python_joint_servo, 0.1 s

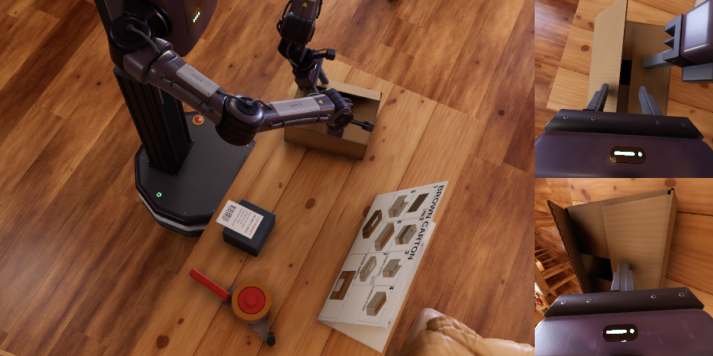R joints 80 15 -113 67 -39 20 -38, 531 35 118, -6 49 -87, 10 -86 -50, 0. L joints 92 21 -120 111 -65 -36 5, 456 81 166, 46 6 -88, 12 -99 -1, 55. Torso joints 842. Base. Camera 665 -877 1624, -16 39 -91, 93 38 0
right.servo_j([1.389, 0.260, -1.973, 1.169, -0.688, 0.347, -0.671])
right.gripper.move(0.000)
left.servo_j([1.599, 0.363, -2.089, 1.933, -1.136, -0.636, 0.095])
left.gripper.move(0.055)
torso.move(0.842)
base.move(0.000, 0.000, 0.000)

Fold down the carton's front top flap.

right.servo_j([1.378, 0.251, -1.980, 1.152, -0.685, 0.347, -0.673])
left.servo_j([1.593, 0.352, -2.110, 1.913, -1.098, -0.641, 0.079])
